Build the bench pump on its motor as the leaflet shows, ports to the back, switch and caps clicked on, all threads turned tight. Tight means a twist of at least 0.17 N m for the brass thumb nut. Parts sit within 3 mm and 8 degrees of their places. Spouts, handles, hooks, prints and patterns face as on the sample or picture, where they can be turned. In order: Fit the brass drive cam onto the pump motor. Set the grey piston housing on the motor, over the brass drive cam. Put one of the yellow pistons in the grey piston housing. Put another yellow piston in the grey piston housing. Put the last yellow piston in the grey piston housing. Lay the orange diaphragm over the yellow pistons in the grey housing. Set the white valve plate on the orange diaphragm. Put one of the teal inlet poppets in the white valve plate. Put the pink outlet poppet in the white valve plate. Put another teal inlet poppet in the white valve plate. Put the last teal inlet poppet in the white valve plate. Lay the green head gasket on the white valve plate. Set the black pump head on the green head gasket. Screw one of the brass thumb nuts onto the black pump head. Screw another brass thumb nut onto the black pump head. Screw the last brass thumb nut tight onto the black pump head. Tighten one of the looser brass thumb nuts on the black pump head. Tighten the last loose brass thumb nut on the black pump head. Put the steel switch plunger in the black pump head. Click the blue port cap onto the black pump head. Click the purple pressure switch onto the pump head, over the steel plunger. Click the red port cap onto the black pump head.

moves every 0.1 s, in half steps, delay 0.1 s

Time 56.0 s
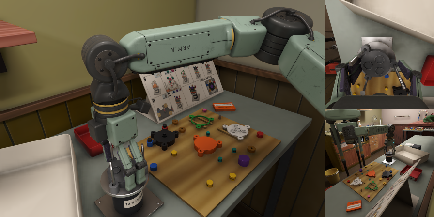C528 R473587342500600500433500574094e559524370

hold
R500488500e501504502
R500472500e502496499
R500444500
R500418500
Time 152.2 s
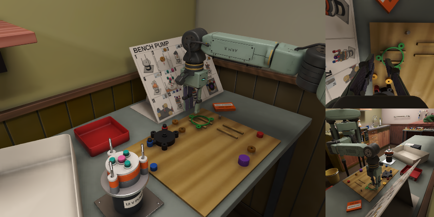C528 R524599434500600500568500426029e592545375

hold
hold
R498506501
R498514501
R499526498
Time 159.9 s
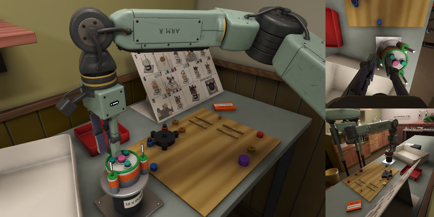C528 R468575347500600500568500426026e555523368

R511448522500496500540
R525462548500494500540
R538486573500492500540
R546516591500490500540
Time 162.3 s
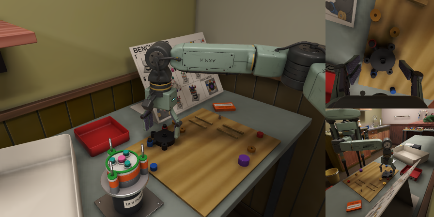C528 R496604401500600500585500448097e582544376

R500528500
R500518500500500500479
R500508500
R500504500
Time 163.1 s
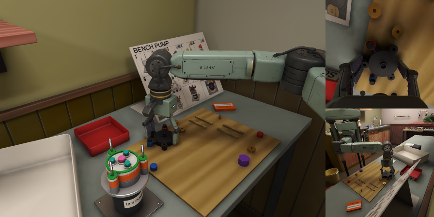C528 R495608401500600500585500448085e582546376

R500490500
R500476500
R497452495
R496432487500504500500
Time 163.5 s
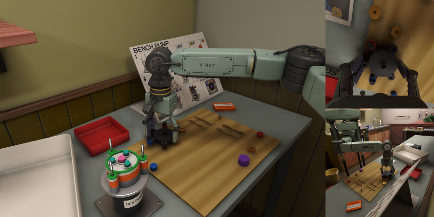C528 R495604401500600500585500448084e582544376

R488418470500506500500
R483410457500508500500
R477412440500510500500
R475418430500512500500
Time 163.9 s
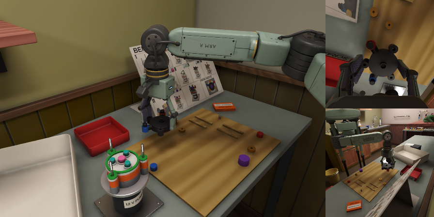C528 R492586393500600501582500443084e581534374

R470426421498512501500
R470434419497512499500
R468440416497512499500
R466446412500514500500
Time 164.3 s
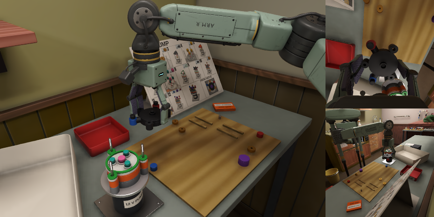C528 R486572376500600500577500436084e575526372

R466452408500514500500
R465458406500512500500
R464466404498510501500
R463474402498510501500
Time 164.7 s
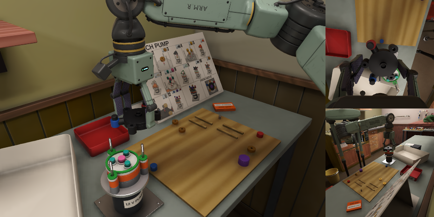C528 R479564357500600500571500430084e567519369

R469490413500508500500
R473504426500506500500
R483516455
R492518479498502501500
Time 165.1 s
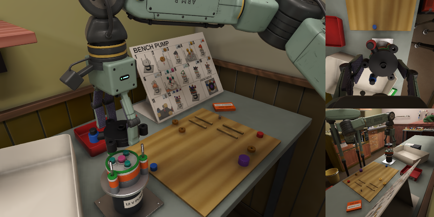C528 R474563342500600501568501426084e560516366

R497514495
R499506498
hold
R500500500
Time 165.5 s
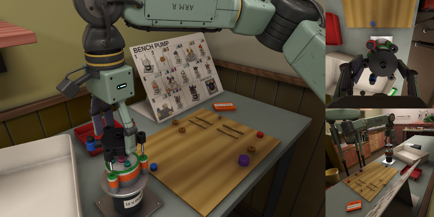C528 R473566341500600500567500426084e559517367

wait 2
R500506500
R501514502
R501520502
R502526499
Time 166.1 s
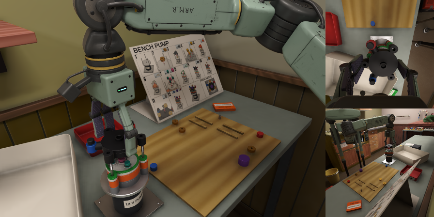C528 R474568341500600500567500426084e560518367

R502534499
R500538500
R498532501
R500522500
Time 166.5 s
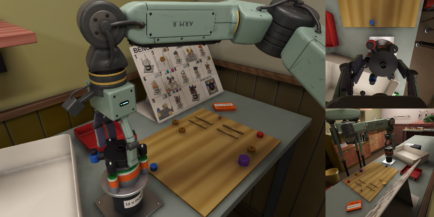C528 R474575341500600500567500426084e560521369

hold
hold
R500504500500500500510
R500504500500500500507
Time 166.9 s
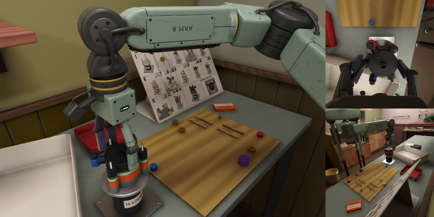C528 R474576341500600500567500426086e559521369

hold
hold
hold
hold
R500486500
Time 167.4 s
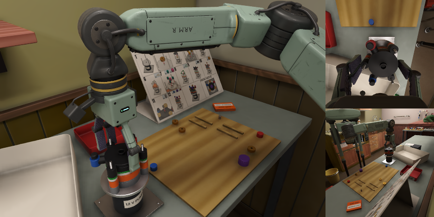C528 R474576341500600500567500426092e560521369

R500472500
R500448500
R502434504500498500460
R510438520500496500460
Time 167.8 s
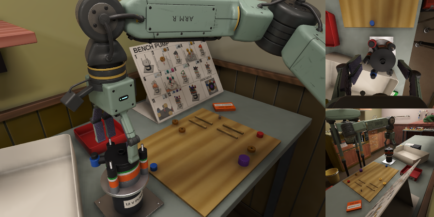C528 R474567342500600500568500426091e560518367

R524458540500494500460
R537488567500492500460
R548512585500490500460
R554532598499486498463
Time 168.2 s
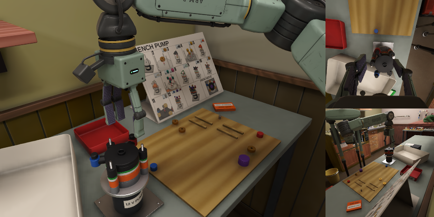C528 R480563354499600500572500430061e568518369

R554542596499484498500
R554548596502482499500
R553552594502482499500
R551554591502482499500
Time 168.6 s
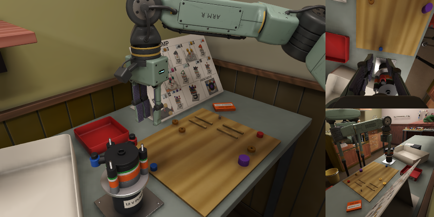C528 R491572373500600500580500440033e580526372

R552558593500482500500
R551556591500482500500
R550558589500482500500
R551562591502482499500
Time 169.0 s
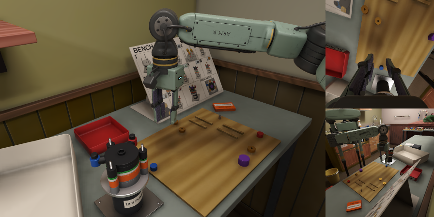C528 R502584392500600499587500450033e589535374

R549562587503484501500
R543556579503488501500
R538550568502490499500
R526538549
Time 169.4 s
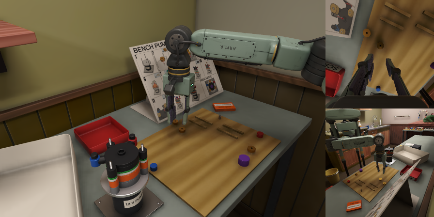C528 R511596408500600500591500459033e594542374

R514524529
R506512513501498502500
hold
R501502502500500500500
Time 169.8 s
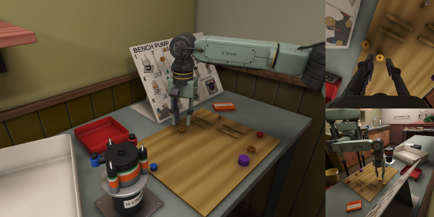C528 R513599413500600500592500460033e595544374

hold
hold
hold
R499506498
R501514497
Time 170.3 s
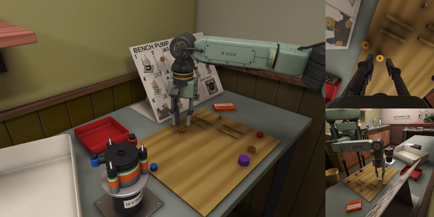C528 R513599413500600500592500460033e594544374

R502526499
R500532500
R500530500
R500520500500500500480
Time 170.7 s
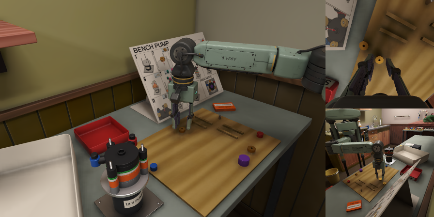C528 R513605412500600500592500460033e595547374

R500510500
R500504500
hold
hold
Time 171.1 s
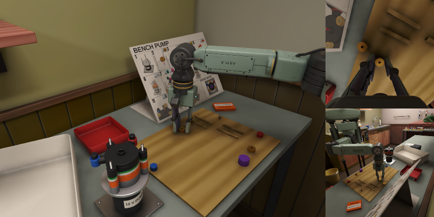C528 R513607412500600500592500460022e595547374

hold
hold
hold
R500488500
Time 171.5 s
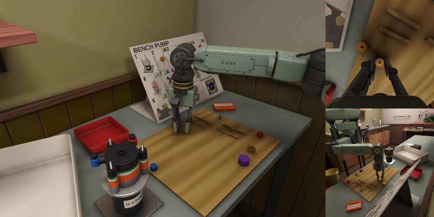C528 R513607412500600500592500460022e595547374

R499474498500496500500
R492450488500484500500
R481434474500470500500
R465422455500454500500
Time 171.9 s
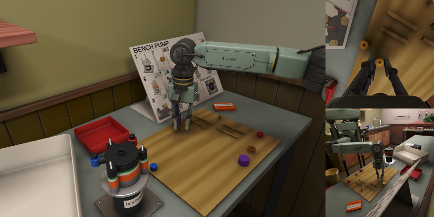C528 R512600411500600500594500467021e594543374

R456424437500442500500
R448428425500430500500e465472501
R444434421500422500500e459480502
R439440416499414498500e451468499
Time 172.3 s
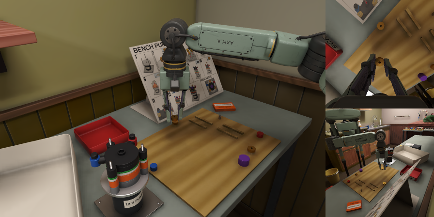C528 R503584398500600500600500510021e588537374

R439446416499412498500e454450493
R438448414500412500500e450456493
R437450411498410501500
R437456413498414501500
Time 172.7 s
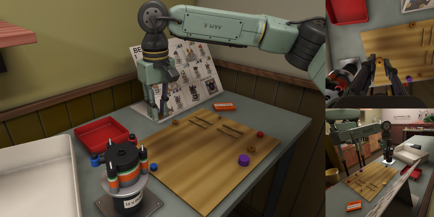C528 R490573380500600501575499567021e577529373

R437460411498418501500
R437464411500424500500
R438468410500430500500
R442476417500442500500
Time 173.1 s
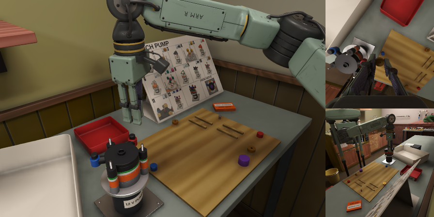C528 R477565362500600500527500596021e562527371

R450486429500456500500
R467500454500474500500
R481508474498486501500
R493508490498494501500
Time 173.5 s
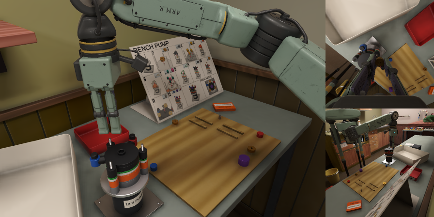C528 R468563349500600501499499600021e553526369

R496504497
hold
hold
hold
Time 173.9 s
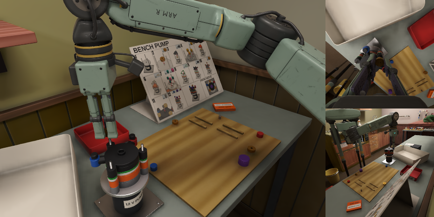C528 R467564348500600500497500600021e552527369

R502504499500496500500
R502508499500494500500
R500512500500494500500
R500514500
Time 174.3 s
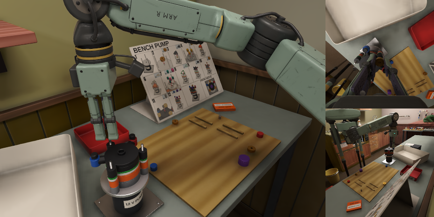C528 R468565348500600500494500600021e552528369

R500516500
R500516500
R500514500
R500512500
